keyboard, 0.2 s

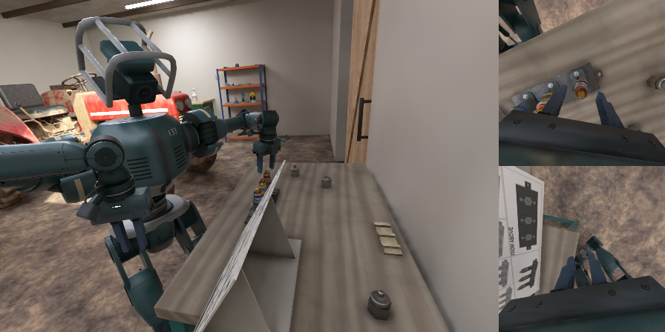R -281 323 433, 0 100 0, -98 0 -17, 25. L 36 367 930, -11 99 13, 78 0 63, 55. Base. Camera 495, -3 35 93, 100 9 0

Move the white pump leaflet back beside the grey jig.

L> d1 r36 s8 k3 e2 z2
